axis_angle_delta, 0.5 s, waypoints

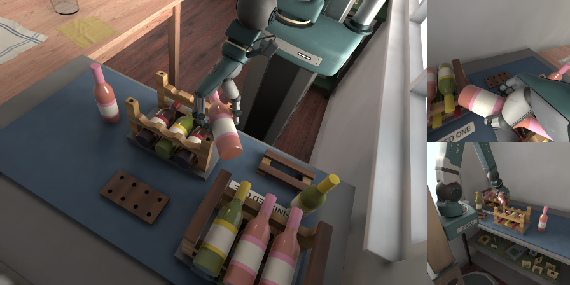R 494 67 1019, 14 51 -85, 75 -62 -25, 45, tips 15 15 125, 24 75 125, 6 75 126. Base. Camera 815 226 1427, -53 -27 -81, -61 78 13

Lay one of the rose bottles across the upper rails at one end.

position: -0.6 -5.8 -1.1; rotation: 0.40 0.20 -0.89 36.2; gripper: 3.1; thumb: 0.2 3.0 -0.7; index: -0.1 -1.4 -0.3; middle: 0.0 -1.5 -0.5
base: 0.0 0.0 0.0
